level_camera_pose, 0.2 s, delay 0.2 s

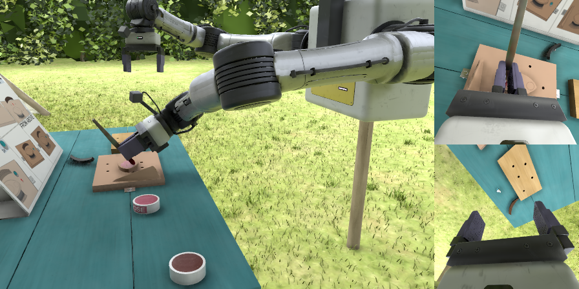R -227 92 1122, -3 99 -13, -99 -1 15, 94. L -224 262 826, -81 50 -29, -34 -1 94, 8. Base. Camera 330, 0 29 96, 100 1 0
R443523531497599487401499515094 L444566457419550471466499594008 B500500500

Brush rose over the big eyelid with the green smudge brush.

R444523530497599486401499515094 L444566457419550470466500594000
